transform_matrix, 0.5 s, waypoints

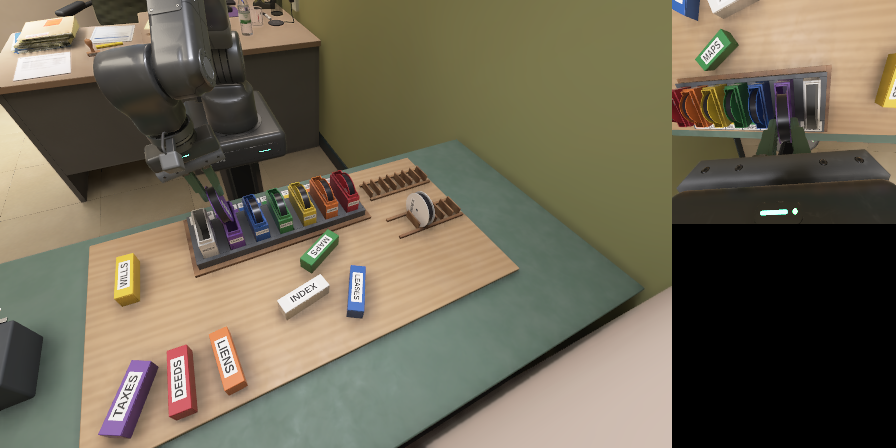R 453 -111 166, -1 18 -98, 2 -98 -18, 17. Base. Camera 942 -89 575, -59 31 -75, 42 91 4
matrix: 1.000 0.018 -0.010 0.453 0.019 -0.983 0.182 -0.111 -0.006 -0.182 -0.983 0.166; gripper: 0.017
base: 0.000 0.000 0.000

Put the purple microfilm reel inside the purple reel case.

matrix: 1.000 0.028 -0.005 0.453 0.028 -1.000 0.001 -0.094 -0.005 -0.001 -1.000 0.108; gripper: 0.014
